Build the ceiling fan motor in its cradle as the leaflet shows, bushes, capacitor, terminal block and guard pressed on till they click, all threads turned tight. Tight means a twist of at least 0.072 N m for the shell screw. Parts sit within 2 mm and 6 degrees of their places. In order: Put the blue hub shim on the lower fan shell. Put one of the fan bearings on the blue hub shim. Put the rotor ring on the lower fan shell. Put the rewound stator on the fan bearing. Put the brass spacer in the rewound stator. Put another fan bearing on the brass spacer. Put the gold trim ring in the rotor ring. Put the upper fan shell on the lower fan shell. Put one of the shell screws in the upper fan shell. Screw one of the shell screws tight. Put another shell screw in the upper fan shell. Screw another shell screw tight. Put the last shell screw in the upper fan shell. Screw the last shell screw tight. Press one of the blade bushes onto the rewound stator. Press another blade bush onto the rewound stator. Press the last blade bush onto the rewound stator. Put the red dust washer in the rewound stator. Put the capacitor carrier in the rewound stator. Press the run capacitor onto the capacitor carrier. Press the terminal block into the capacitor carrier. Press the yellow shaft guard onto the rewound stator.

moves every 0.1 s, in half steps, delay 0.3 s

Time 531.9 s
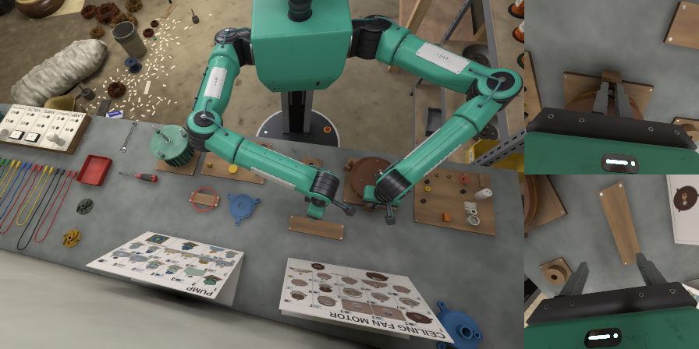C567 R523721309500600499463499407080e440654352 L576741315500600500402500520012e643661375

L505498502498394501500e500500500
L504498505498408501495
L499496503500482500500
L494498500502564499500e493498494
L492498501500602500500
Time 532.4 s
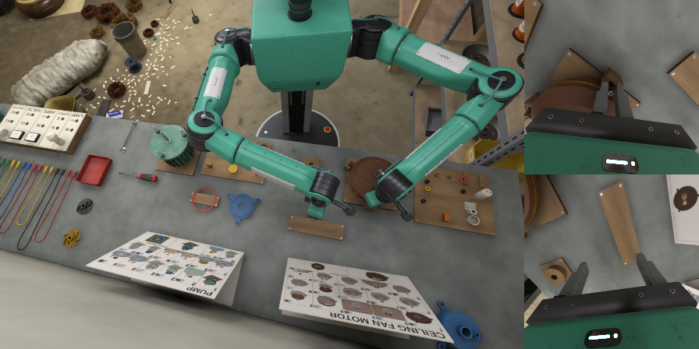C567 R523721309500600499463499407080e441654352 L577741315499600499412499453009e644661376

L492498501500608500497
L493496503500608500500
L493496505500608500500e496504495
L493496505498606501500e497498497
L494496507498592501504
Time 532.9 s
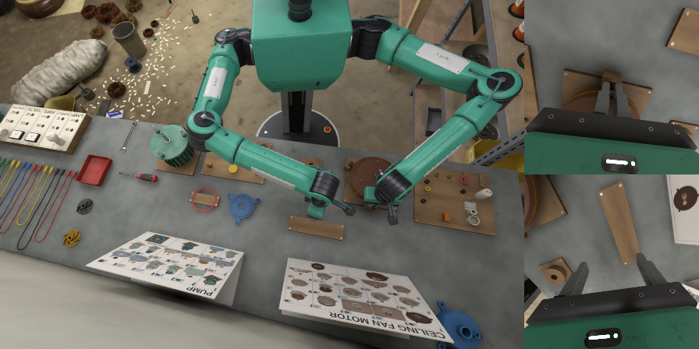C567 R523721309500600499463499407080e440654352 L576741315500600500406500534008e643662375

L499496503500518500500
L502496499502436499500
L504496498500398500500
L504496498500390500500e497498497
L504498500500392500500
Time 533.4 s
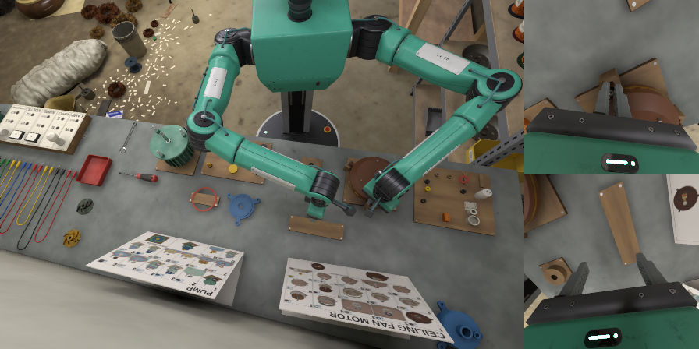C567 R523721309500600499463499407080e440654352 L575741316499600500424500564008e643662375

L505498502499392498500
L506500504499392498500e497494499
L503498503500408500495
L499496503500482500500
L496496500500564500500
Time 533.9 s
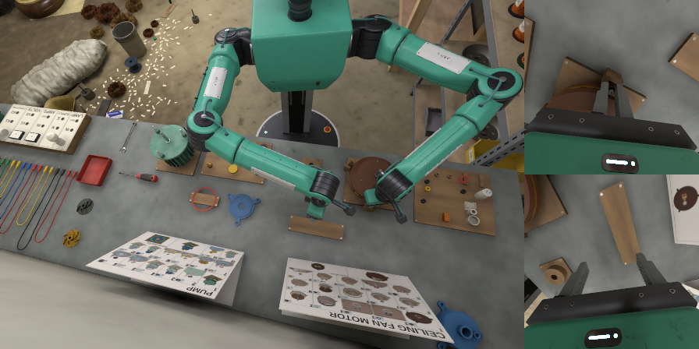C567 R523721309500600499463499407080e441654352 L577741315500600500403500477012e643661375

L492498501500602500500
L492498501500608500500e492504492
L493498503500608500500e493498494
L492498506500608500500
L494498507500608500497
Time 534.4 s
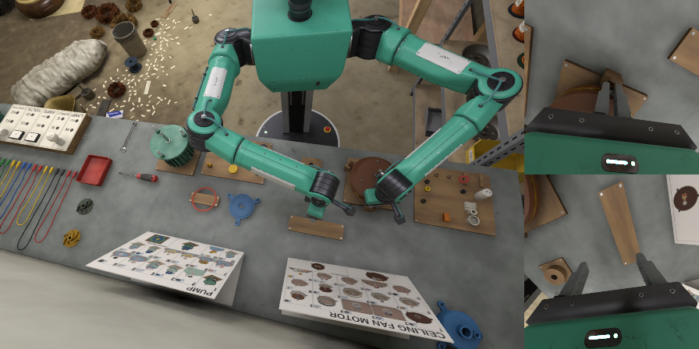C567 R523721309500600499463499407080e440654352 L576741315500600500401500513008e643661375

L494498507500592500504
L499498503500516500500
L502498499500436500500e497496497
L504498498500400500500
L504498498500392500500
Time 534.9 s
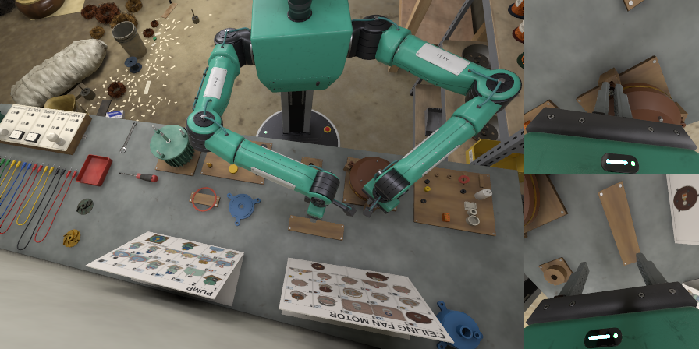C567 R523721309500600499463499407080e441654352 L575741316500600500435500576012e643662375

L504498500500392500500e497494499
L504496500500392500500
L503496503499392498500
L504498505499406498495
L499498503500482500500
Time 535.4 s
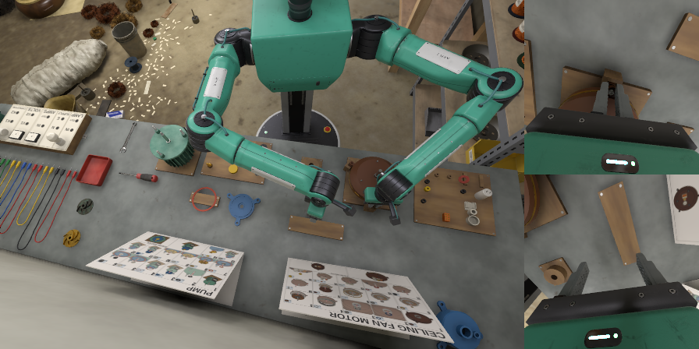C567 R523721309500600499463499407080e441654352 L577741315499600500401499488012e643661375

L496498500500564500500
L492498501500602500497e492504492
L492498501500608500500e492502492
L493498503500608500500e493500494
L493498503498608501500
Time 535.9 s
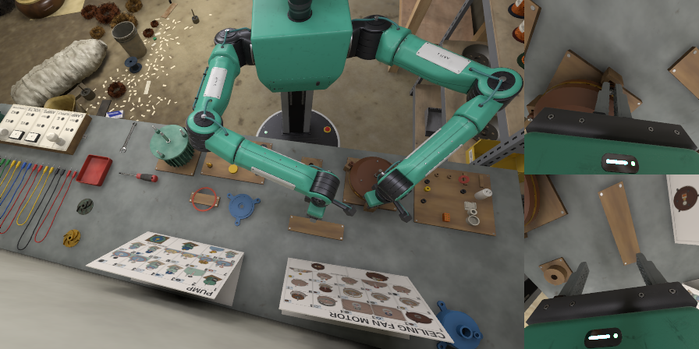C567 R523721309500600499463499407080e440654352 L577741315500600500400500493008e643661375

L493498505498608501500
L493498505500594500504
L497498503500518500500
L502498499500436500500e497496497
L504498498500398500500
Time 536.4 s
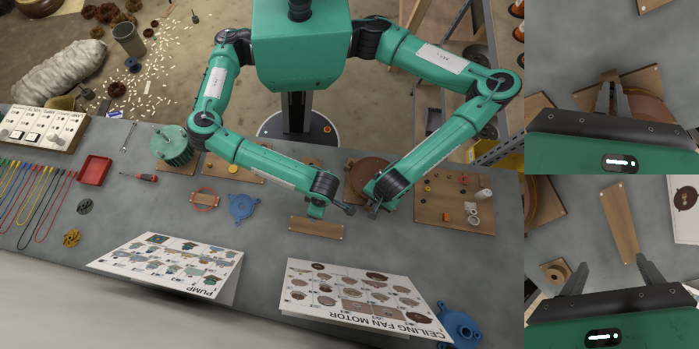C567 R523721309500600499463499407080e441654352 L575741316500600500438500579011e643662375

L504496498500400500500
L503498501500438500500
L498498501500478500500
hold
hold
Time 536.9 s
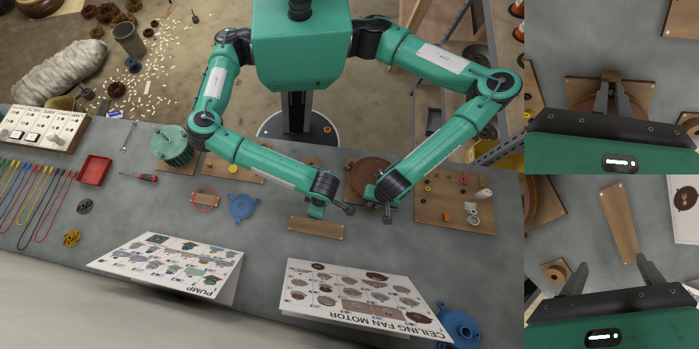C567 R523721309500600499463499407080e441654352 L576741315499600500403499522012e643662375

L502498504500454500500e497492499
L506498504500408500500
L506496504499394498500
L503496503499408498495
L498498501500482500500
